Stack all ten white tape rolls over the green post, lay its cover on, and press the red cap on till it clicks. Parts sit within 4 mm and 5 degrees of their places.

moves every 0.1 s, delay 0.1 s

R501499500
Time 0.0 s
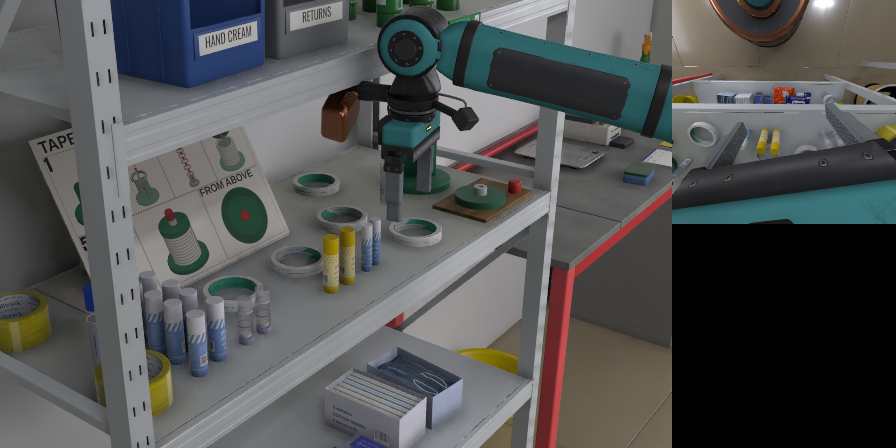C524 R526632556500600500459500409110

R502506499
R503518498500500501500
R500527500501499504500
R493530503503498507500
R479527510506497513500
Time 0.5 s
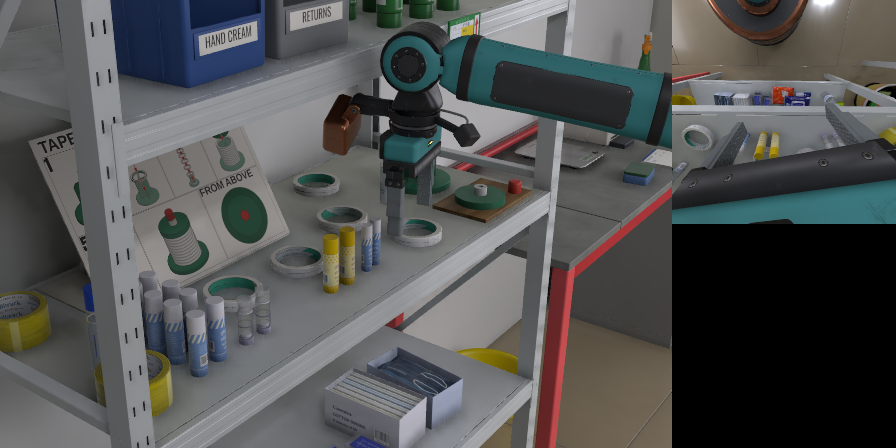C524 R526640556496600501459500409110

R465523516508496518500
R450519522510494524500
R437515528511493528500
R428514531511492530500
R424513533510491529500
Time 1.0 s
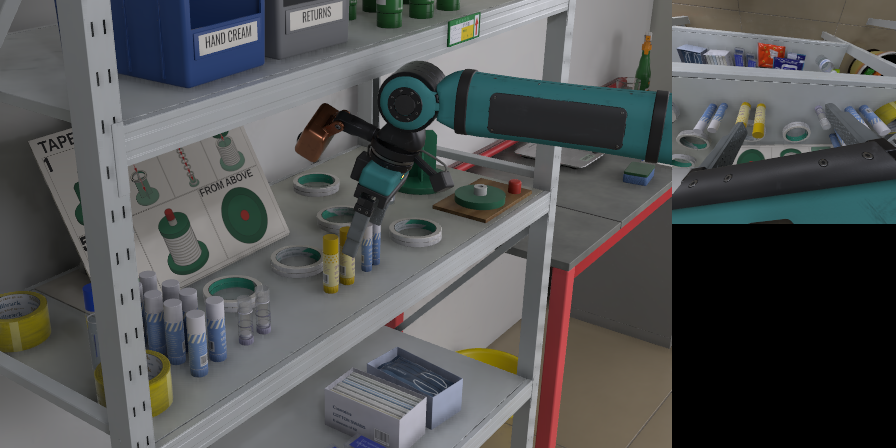C524 R503649566462592513468500405110

R425517532508491526500
R428524531507492523500
R435530527505493520500
R443533520504493518500
R455531513503493515500
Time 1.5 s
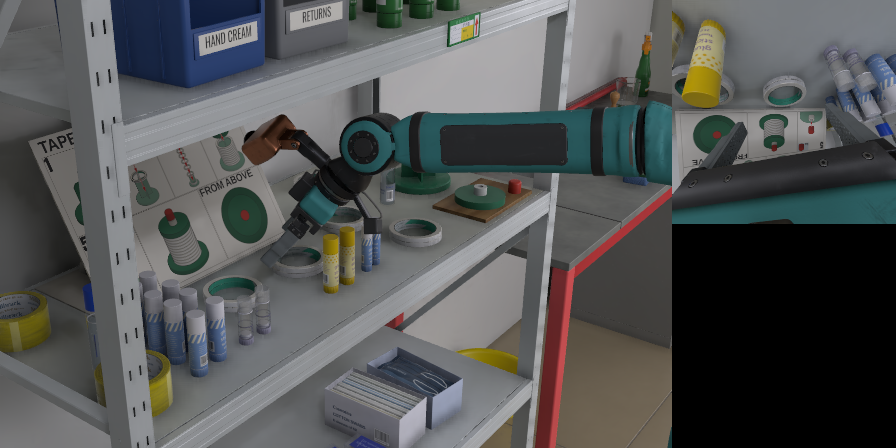C524 R472661578432573513480500402110

R466526507502495512500
R479518503502497508500
hold
R497502500
hold
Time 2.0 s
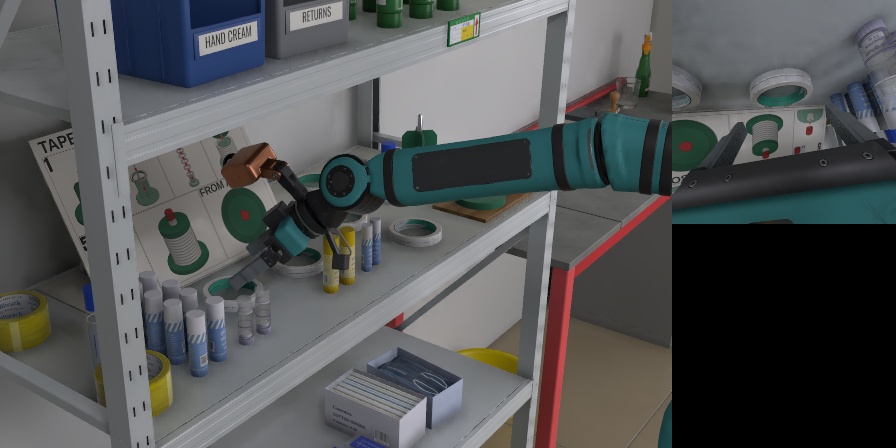C524 R462668580424564512485500401110

hold
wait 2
R501498499
R501497498500499500500
hold
hold
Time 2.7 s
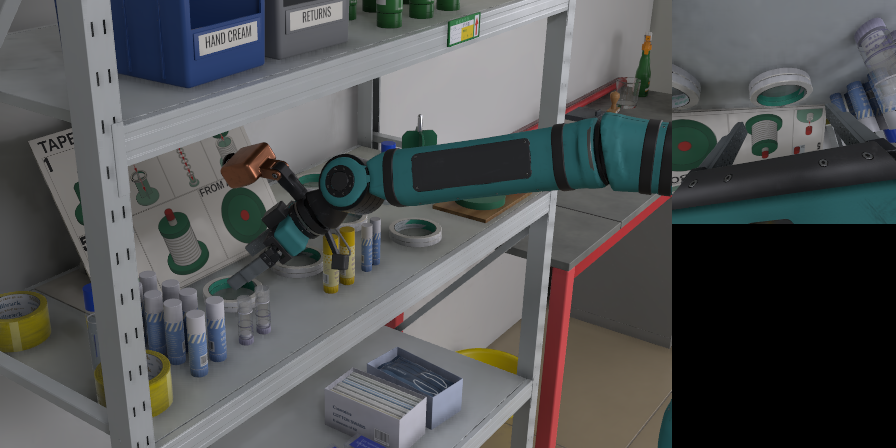C524 R462668580424564511486500401110

hold
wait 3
R497508500
R493517500
R490524501
R490523501
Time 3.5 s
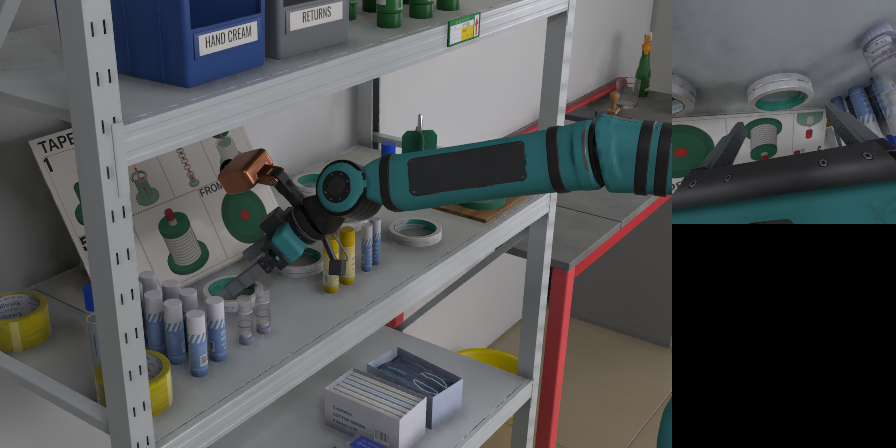C524 R460673580424564511486500401110

R491519501
R492516501
R495510501
hold
hold
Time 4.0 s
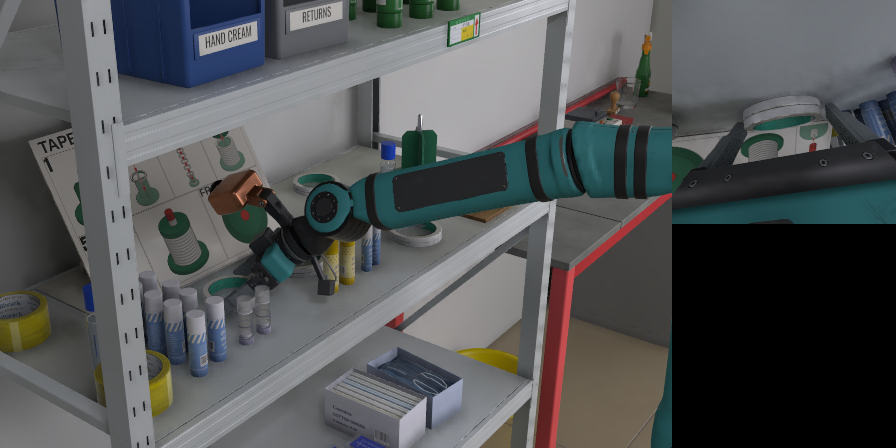C524 R456680580424564511486500401110

hold
R501499499500500500475
hold
hold
hold
hold
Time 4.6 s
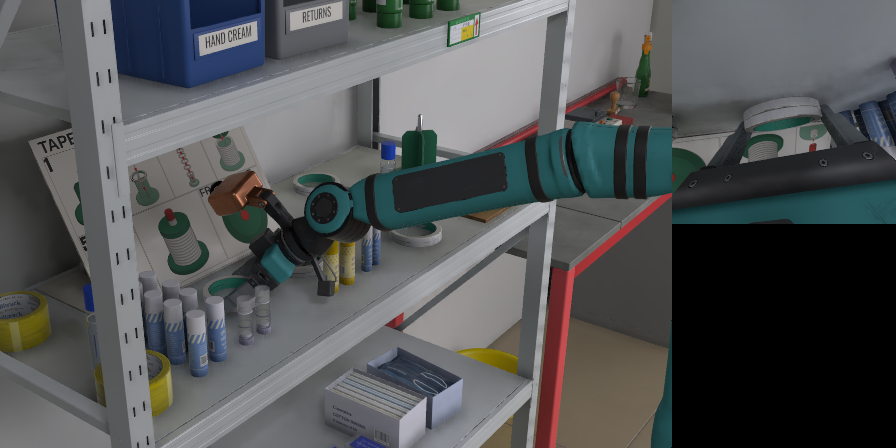C524 R456680580424564511486500401093

hold
hold
R502485501500501500493
R505472503499502499500
R512462508499504498500
R521462515499507497500
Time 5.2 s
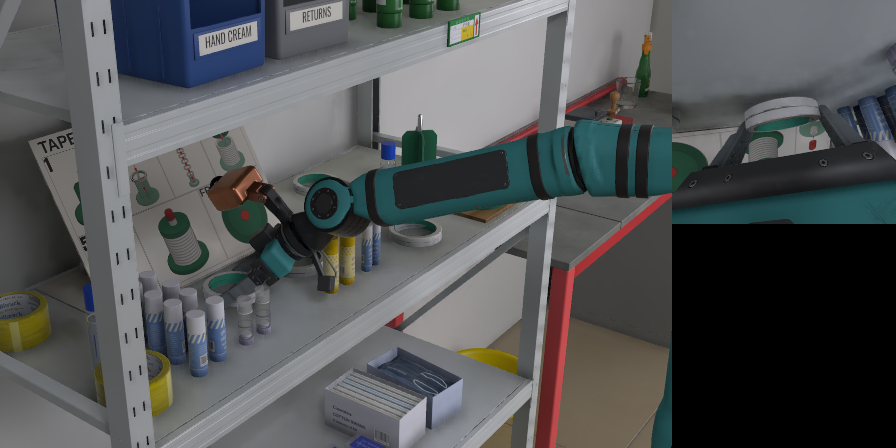C524 R457674581425565512485500401090

R534467527499511495500
R544471538499514493500
R552477549499515493500
R556480556499515494500
R558484559498514495500
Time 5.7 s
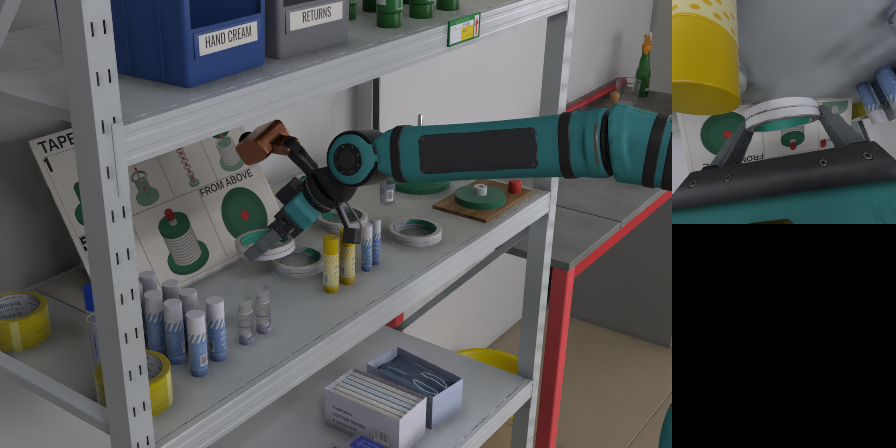C524 R474662596433571523468500405090

R558485560499513496500
R558487560499512497500
R558487560500512498500
R559487559501511499500
R559486558501511500500
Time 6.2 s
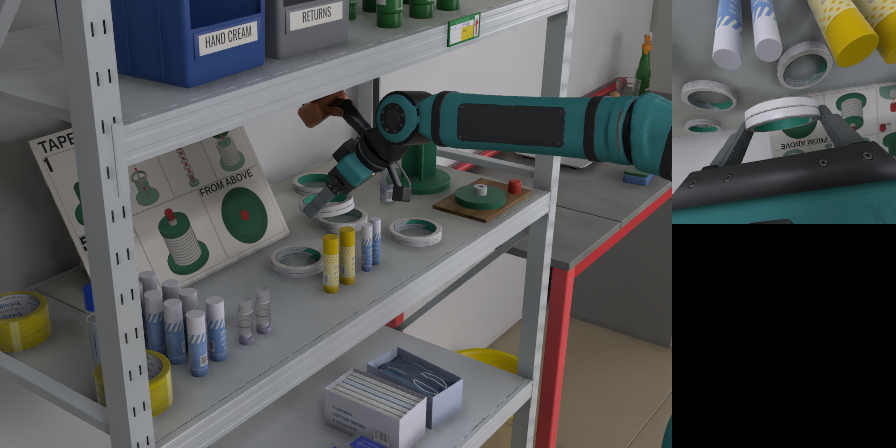C524 R499655623442575533450499413090

R559486558502511501500
R559486559503511502500
R559487559504511503500
R558486560505511505500
R558486560506511506500
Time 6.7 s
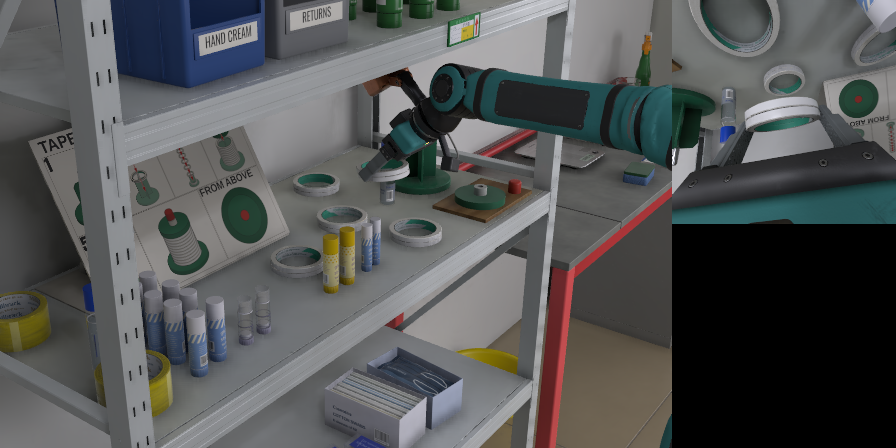C524 R524650649446572544437500422090

R557485561507511507500
R556485561509510507500
R552485561510510508500
R543486559510509508500
R532488554509507507500
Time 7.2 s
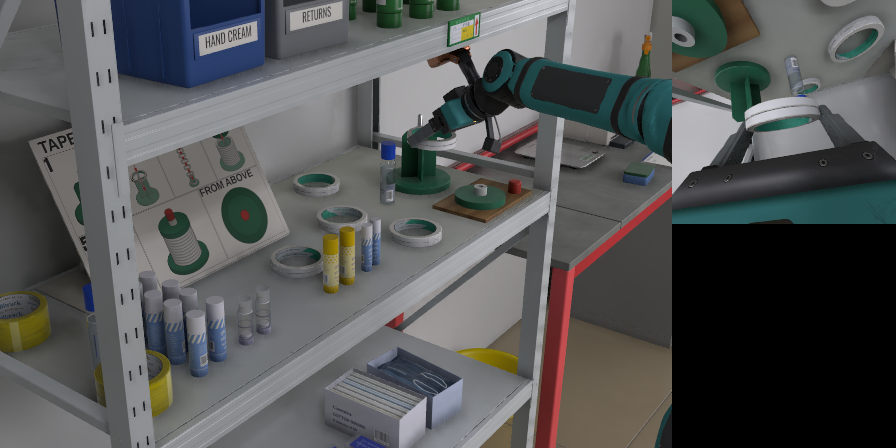C524 R548644676446560559426499433090

R517490548508505505500
R503494544506504504500
R487496542
R477501540500501500500
R473509536496500497500
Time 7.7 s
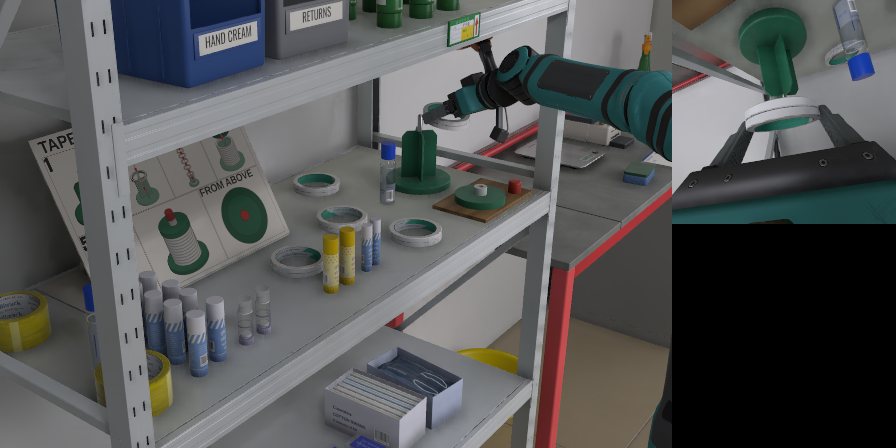C524 R551641698446551568422500438090

R477516529493500494500
R484520519491500493500
R491520510491500493500
R497514504494500495500
hold
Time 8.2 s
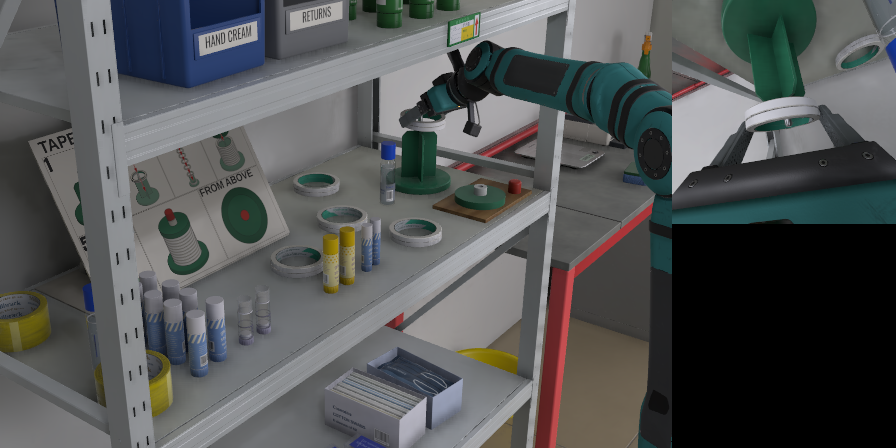C524 R543649709452563561422500438090

hold
hold
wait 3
R500498498
hold
hold
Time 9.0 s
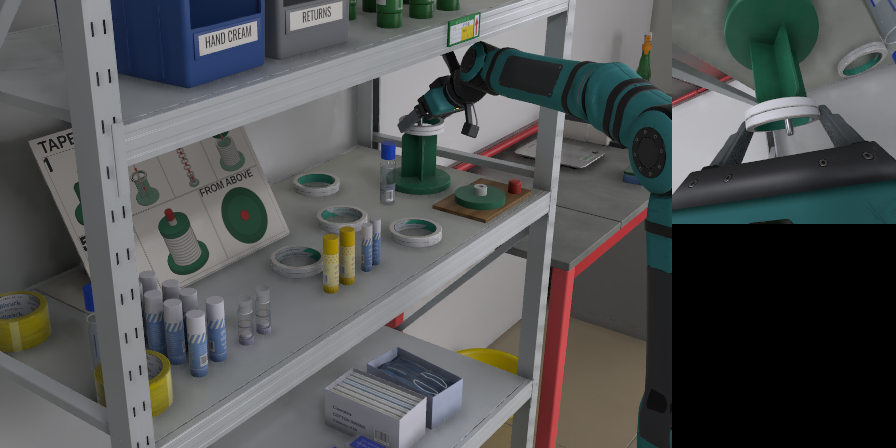C524 R543650709452564560422500438090

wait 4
R499498496
R498498494
R498501494
R499504496
R500506498
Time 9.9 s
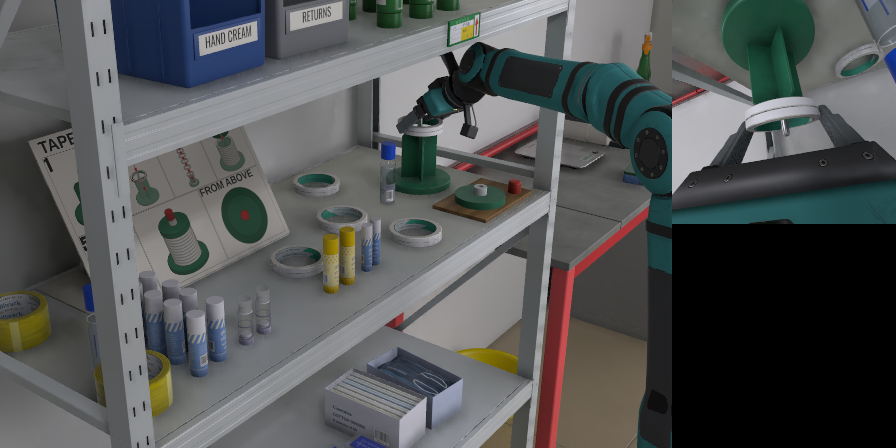C524 R542651707452564560422500438090

R500506499
R500505499
R501504499
R501504498
R501504498
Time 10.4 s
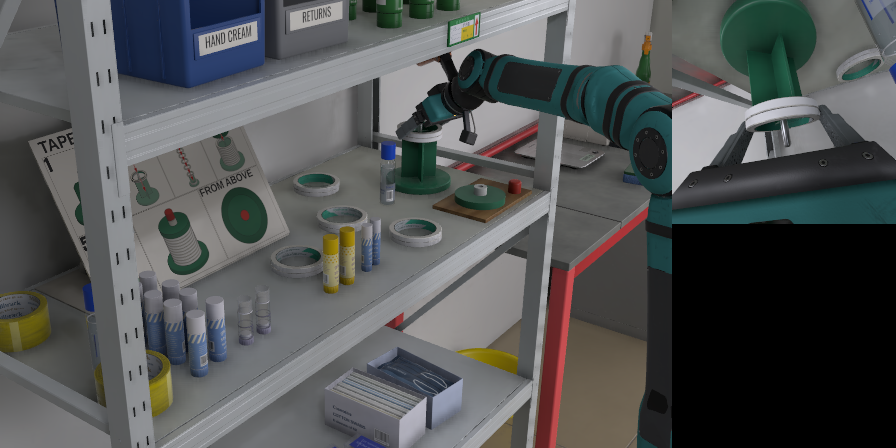C524 R542653708452564560422500438090

R501506498
R501506498499500500504
R501504498
R501502498500500500490
R501503498
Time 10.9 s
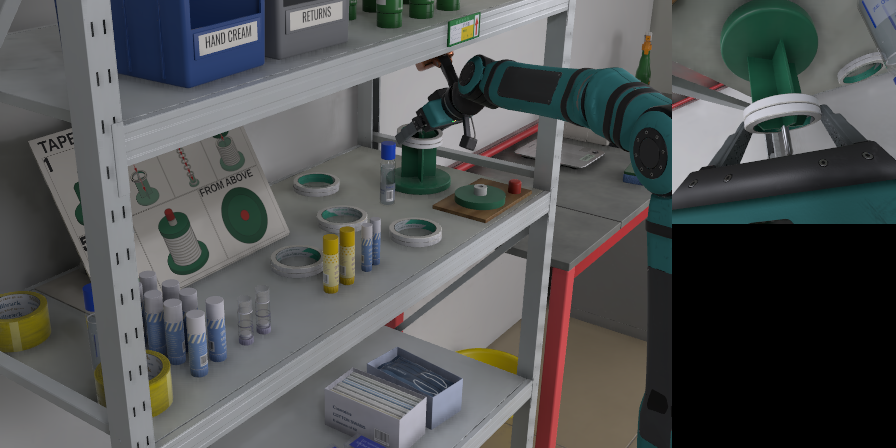C524 R542656708452564560422500438094

R501503498
hold
hold
hold
R500510498
R500523498
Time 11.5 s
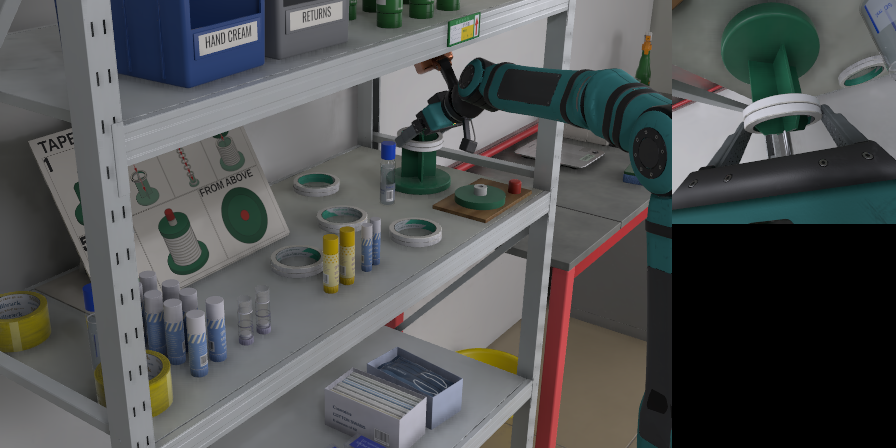C524 R542657708452564560422500438095

R500537498
R501540498
R501536498
R501527499
R500515499
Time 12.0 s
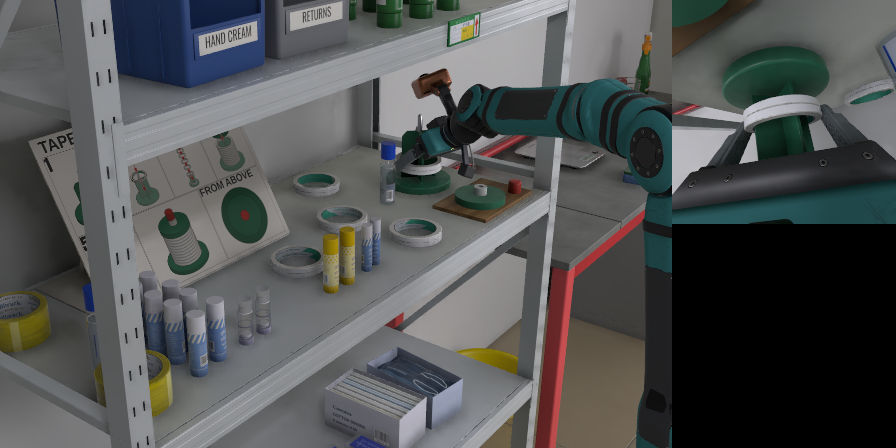C524 R542673707452564560422500438095

R500506499500500500515
hold
hold
R501498499
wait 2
R502486496
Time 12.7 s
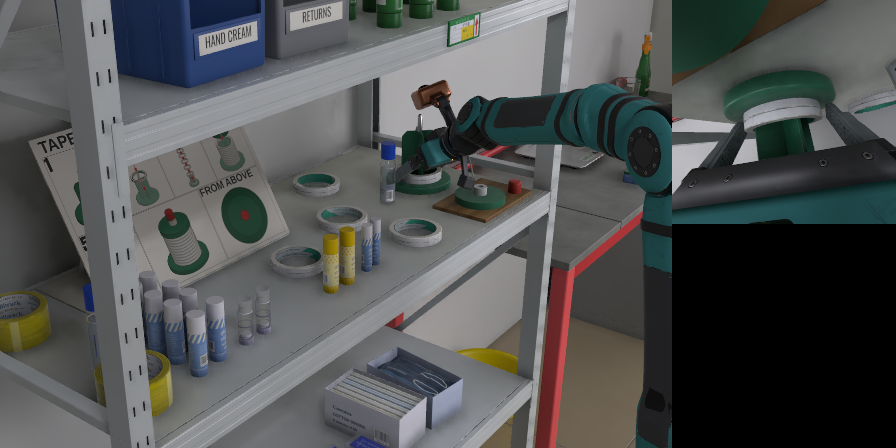C524 R542676707452564560422500438110

R503473494500499500500
R499460496499498499500
R492457501498497498500
R479458509497496497500
R470461511496495497500
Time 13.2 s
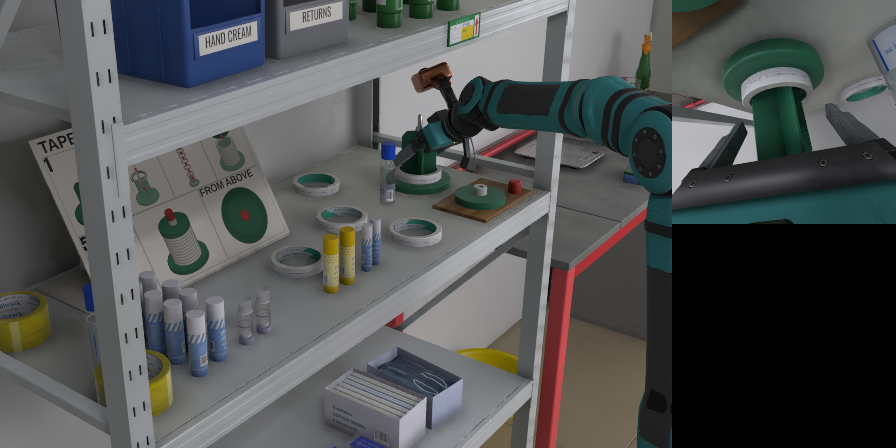C524 R541663707452566558423500436110

R461468508496495497500
R457476502496497497500
R453487492497500497500
R450497485497503497500
R445509477497505497500
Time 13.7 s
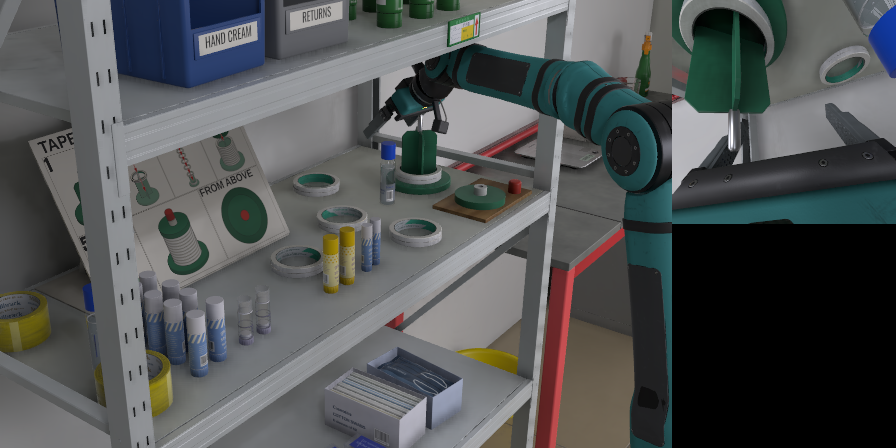C524 R522653709453572551426500433110

R442518474497507497500
R443527475498506499500
R448531480500505500500
R459530486501503502500
R470524490502501502500
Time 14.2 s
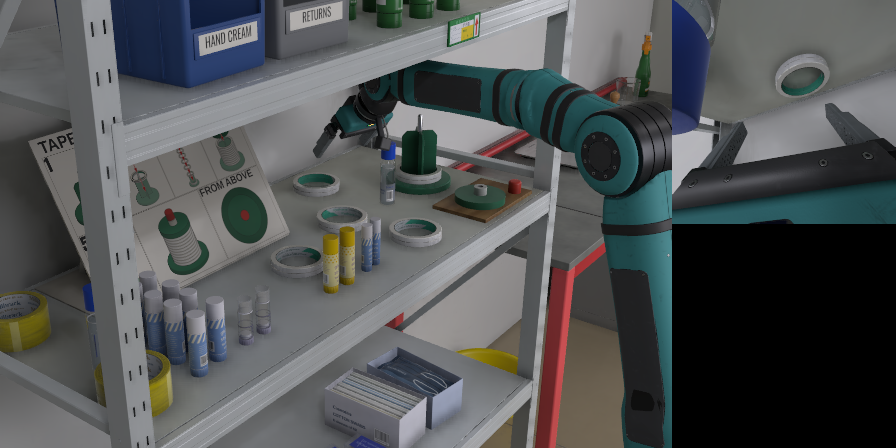C524 R498663699460575553420500440110

R484513493
R493505496501500501500
hold
hold
hold
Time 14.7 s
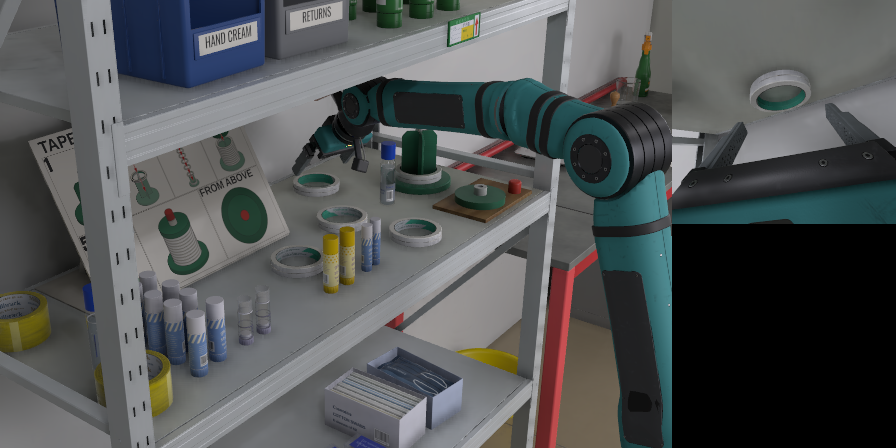C524 R492668697459573554420500440110

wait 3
R498507502
R496516505
R494523508
R493523508
R494518507
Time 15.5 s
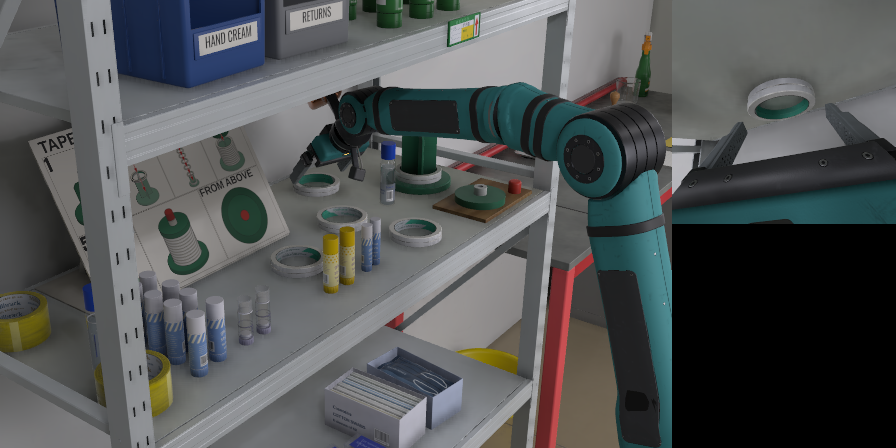C524 R490676700459573554420500440110

R495515506
R498509503
R499503501
hold
hold
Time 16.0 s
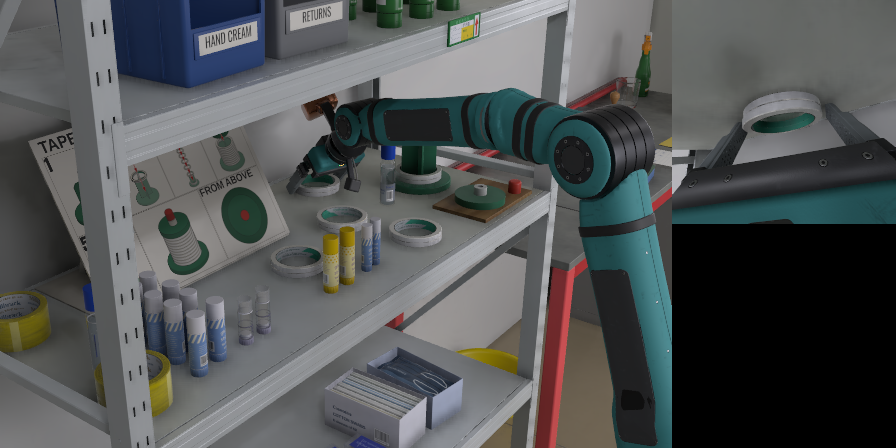C524 R488680702459573554420500440110

R501499499500500500475
hold
hold
hold
hold
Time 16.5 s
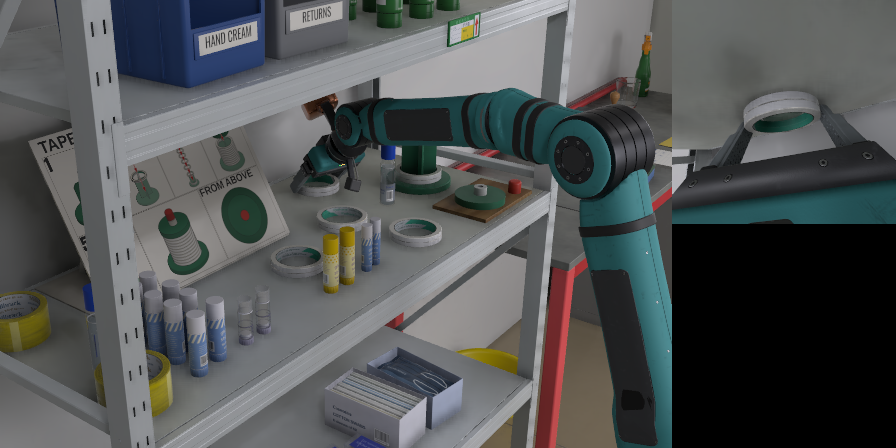C524 R488680702459573554420500440091

hold
R501484499500500500493
R504469499
R512453498502501501500
R522447497503502502500
R534444497506502504500
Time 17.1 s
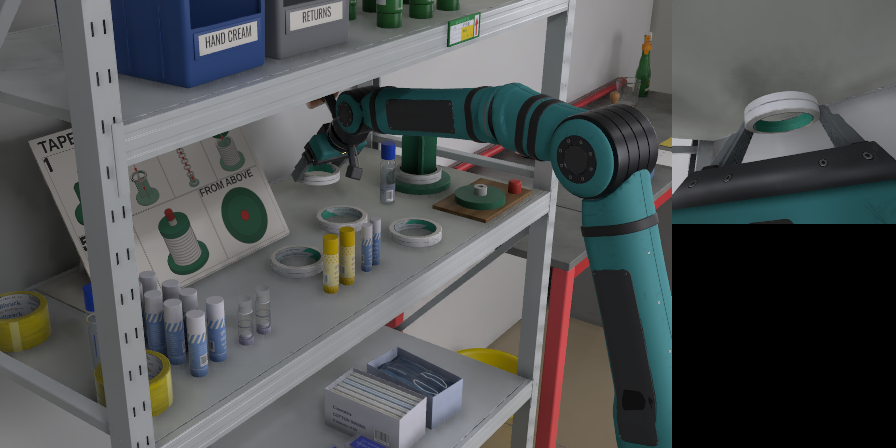C524 R491670702459573555420500441090

R545443497508502506500
R555446499511500508500
R560450499512498508500
R561458497512496508500
R560466491510496507500
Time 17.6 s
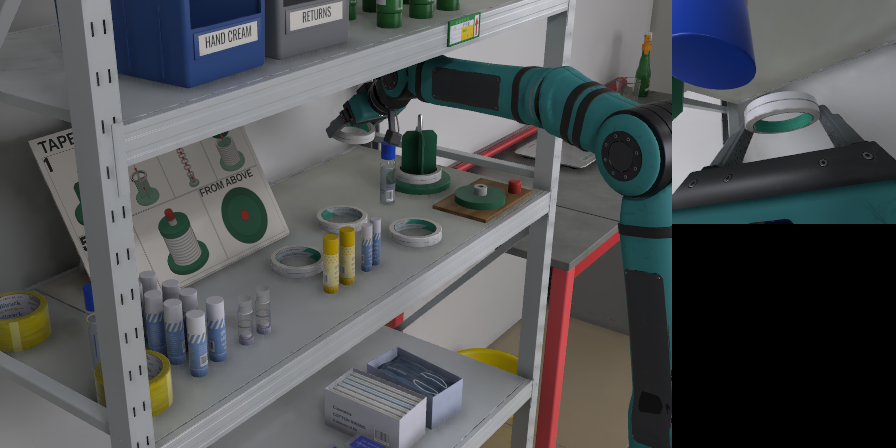C524 R512646702452560564420500441090

R559476485507495505500
R560484480504495503500
R561494479501494501500
R560501480500494499500
R554504485499494498500
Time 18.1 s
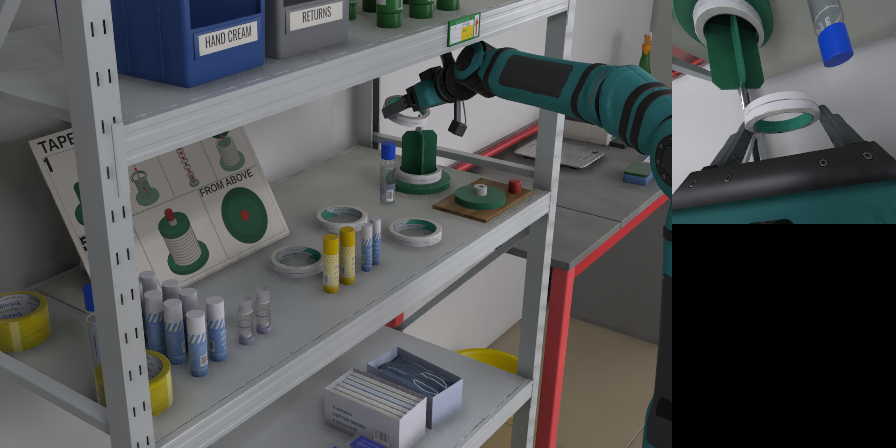C524 R539639695443551565425499434090

R545504490499494498500
R532503497499494499500
R519503504499495499500
R501502513
R486501521499499499500
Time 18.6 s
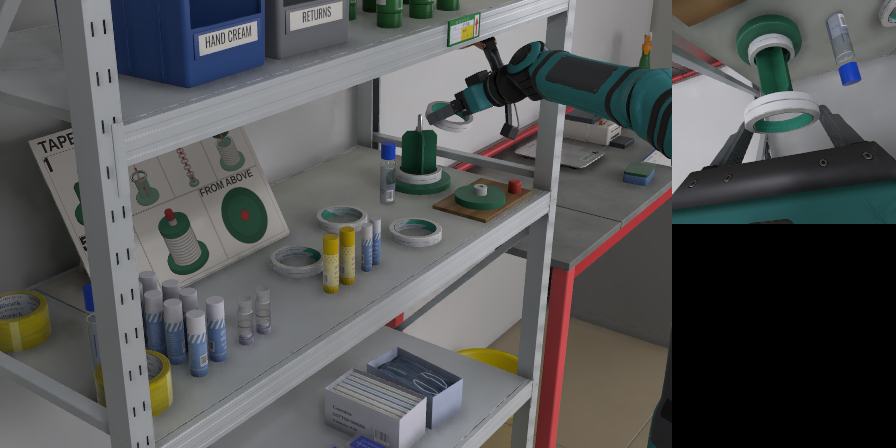C524 R555641693439553559431500428090

R475502527497499497500
R470506529494500494500
R472512525491500491500
R479517519490500489500
R488517510490500490500
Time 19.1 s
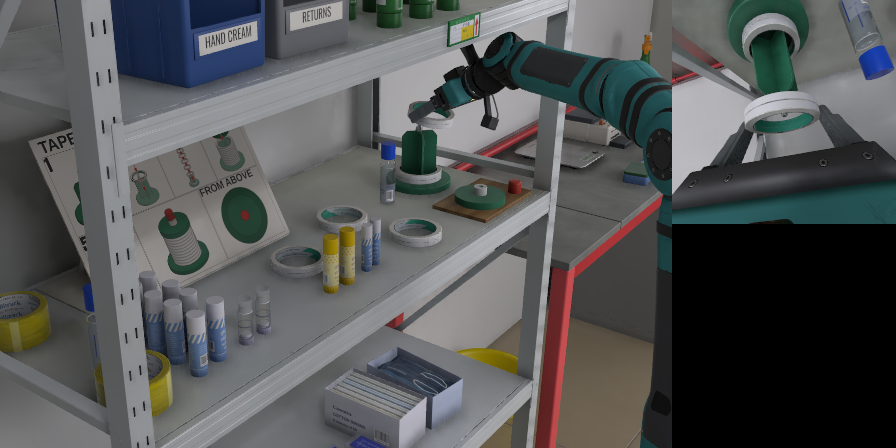C524 R544645705443563553431500427090

R495514505492500491500
R498508501495500494500
hold
hold
hold
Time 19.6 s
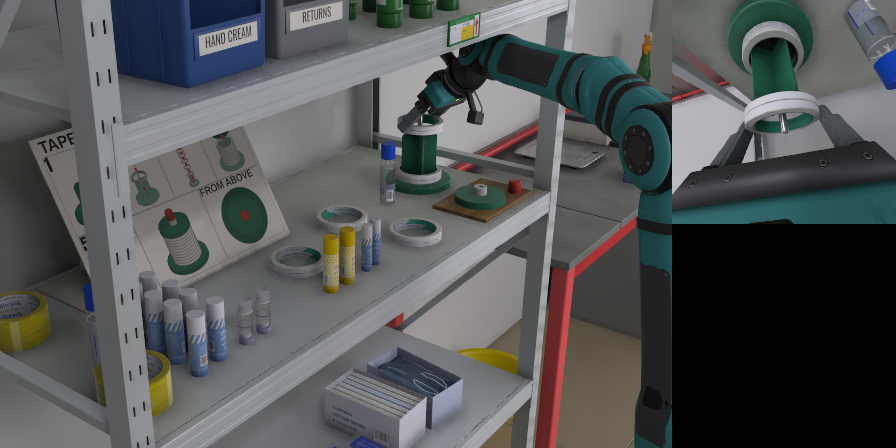C524 R541650708450573547432500427090

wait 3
R501503498
R501506498
R501508498
R500507499
R500505499
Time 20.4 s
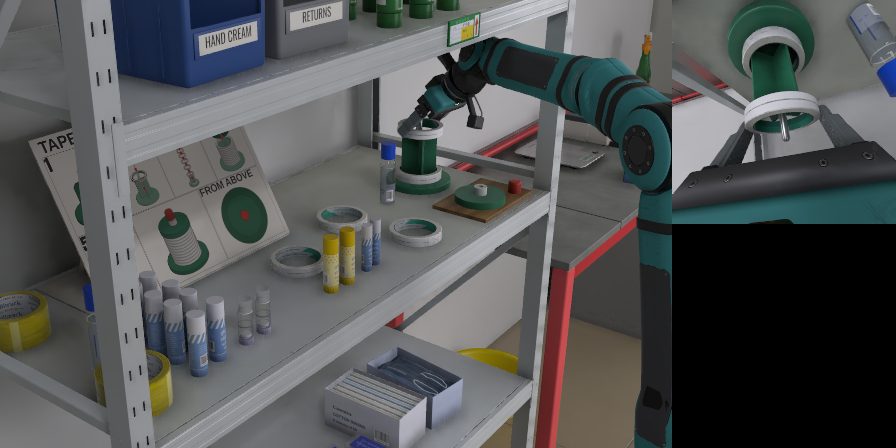C524 R541653707450573547432500427090

R500504499
R501503498
R501504498
R501504499
R501504499499500500500
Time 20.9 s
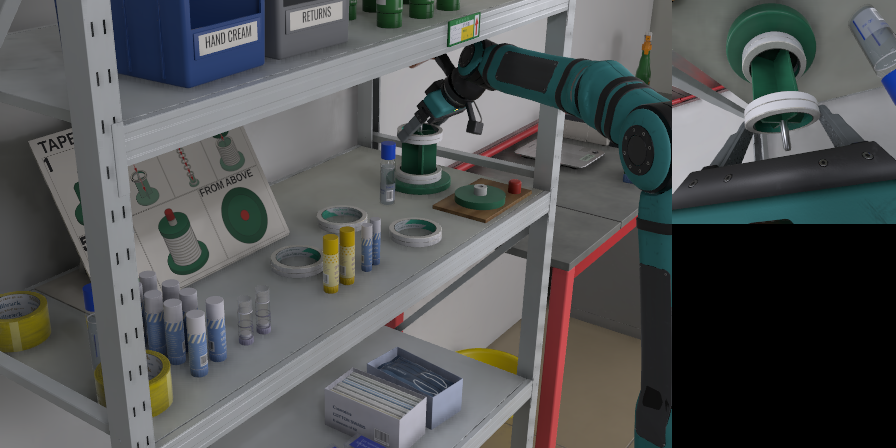C524 R541655708450573547432500427090

R501503499
R501503498
R501504498
R501505499
R500503499500500499504
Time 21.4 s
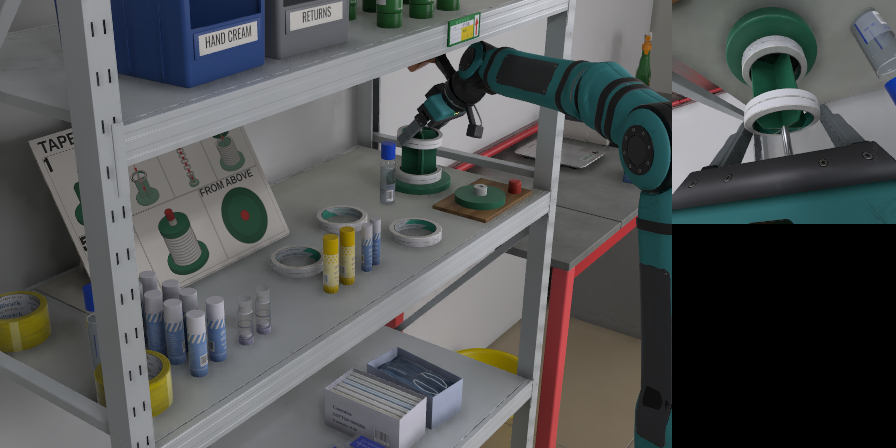C524 R541657708450573546432499427092

hold
R500498498500500500490
R501498498
hold
hold
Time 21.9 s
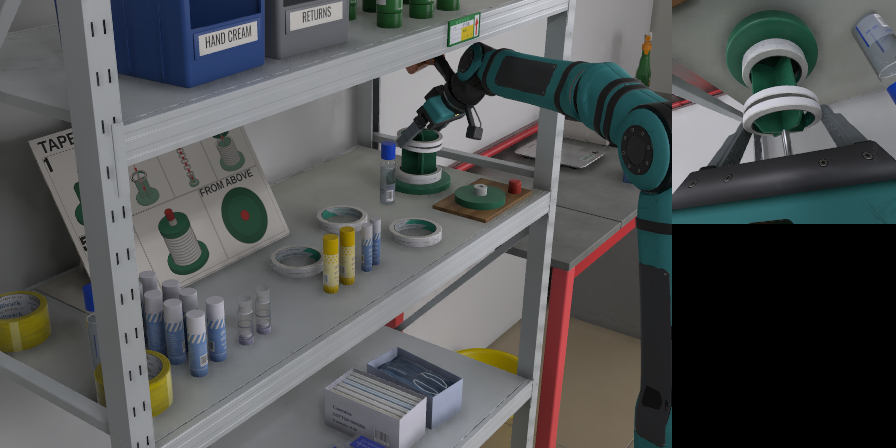C524 R541658708450574546432500427095

hold
R500508499
R500518499
R500528499
R500530499
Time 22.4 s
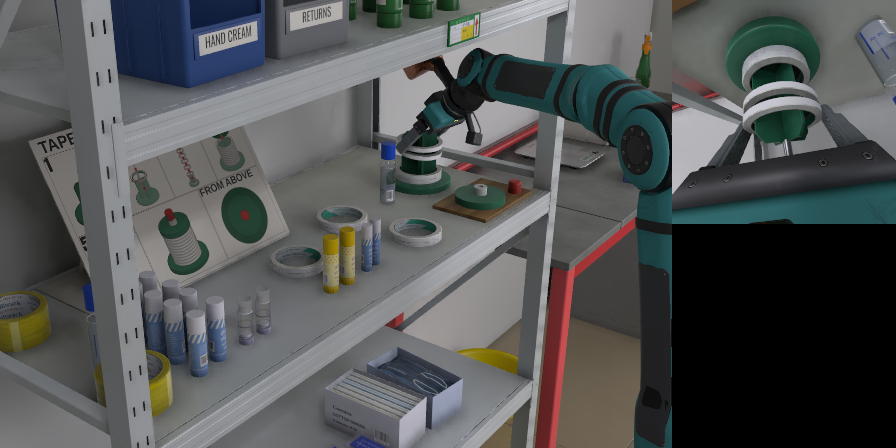C524 R541663708450574546432500427095

R500526499
R501520499
R501510498
R501503498501500500515
hold
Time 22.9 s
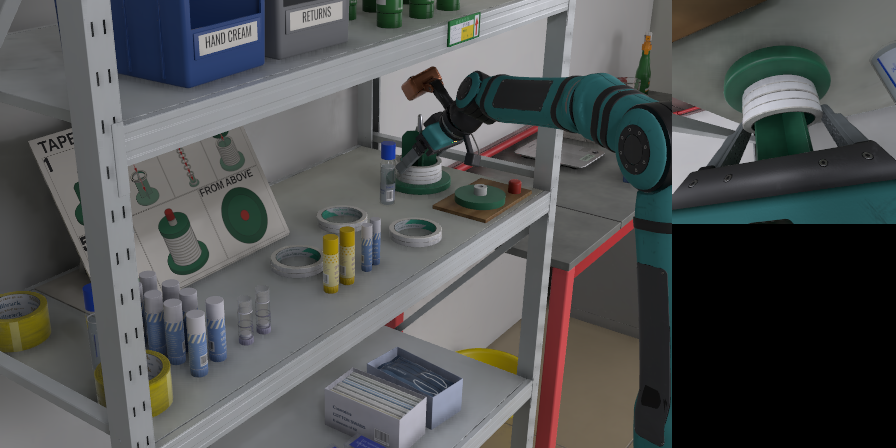C524 R541672708450574546432500427109

hold
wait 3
R503488496
R507478492
R512469486499500499500
R516469481498500498500
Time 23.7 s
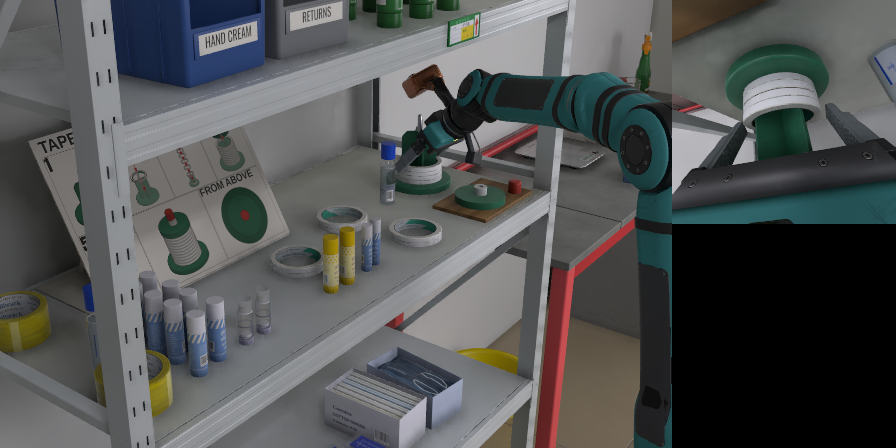C524 R543668706450573547432500427110

R520474475497500497500
R524479470496500496500
R525487468496500495500
R523492471496500496500
R516497480497500497500
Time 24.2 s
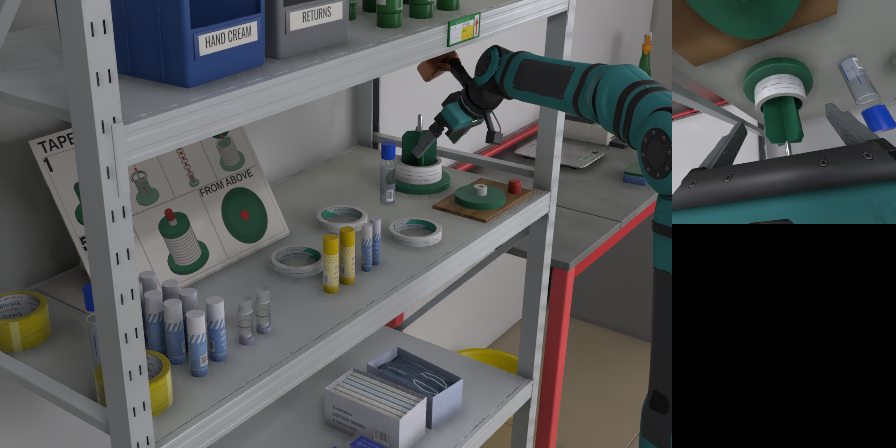C524 R552658695455578543432500427110

hold
hold
hold
hold
hold
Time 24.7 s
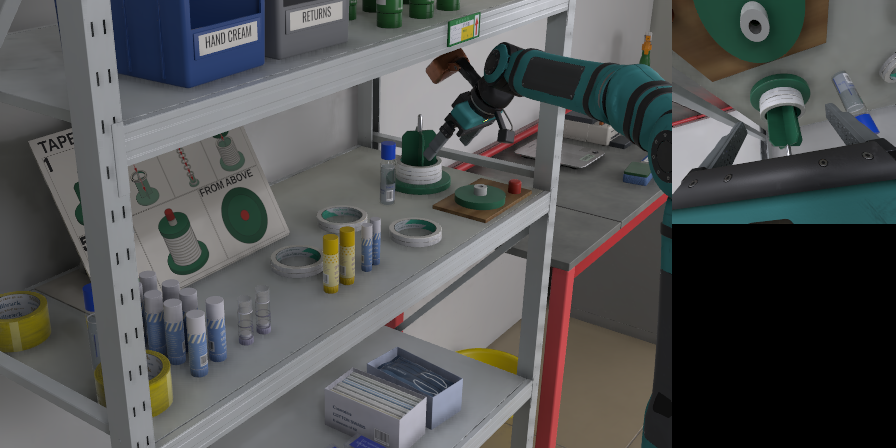C524 R555658692456580541432500427110

B501505500
B504513500
B507522500
B511531500
B513540500
